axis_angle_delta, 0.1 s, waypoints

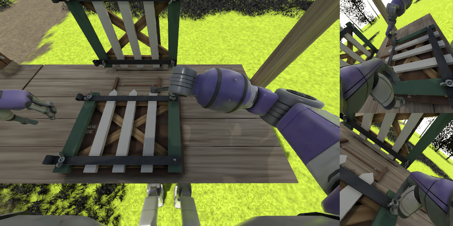R 474 -17 909, 2 1 -100, 100 0 2, 6, tips 14 33 124, 16 63 125, 6 45 62, -10 43 55. L 312 430 991, 0 0 -100, -50 87 0, 36, tips 15 -21 124, 24 -72 126, 6 -72 125, -10 -40 66. Base. Head 0 60. Camera 139 0 1330, 50 0 -87, 0 -100 0

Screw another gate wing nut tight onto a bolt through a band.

right position: 0.0 0.0 -0.1; rotation: -0.04 0.00 -1.00 13.9; gripper: 0.0; thumb: 0.4 1.1 -0.3; index: 0.1 -1.1 -0.3; middle: 0.0 0.0 0.1; ring: 0.0 -0.1 0.1
left position: 0.1 0.0 0.0; rotation: 0.70 0.65 0.30 0.2; gripper: 3.7; thumb: 0.0 0.0 0.0; index: 0.0 -0.1 0.0; ring: 0.0 -0.1 -0.1
base: 0.0 0.0 0.0
head: 0.0 -0.2
